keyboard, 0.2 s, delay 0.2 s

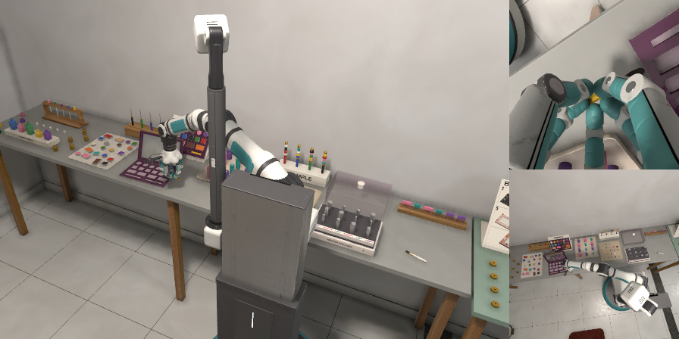R -350 1129 1647, 0 100 0, 34 0 94, 12, tips 0 -14 147, 13 -5 147, 8 12 147, -8 12 147, -13 -5 146. Base. Camera 1219, 2 55 84, 100 -4 0

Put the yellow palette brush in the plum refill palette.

> a1 f1 w1 x12 ring 0 -2 0 little 0 1 1 B -1 29 -0.1
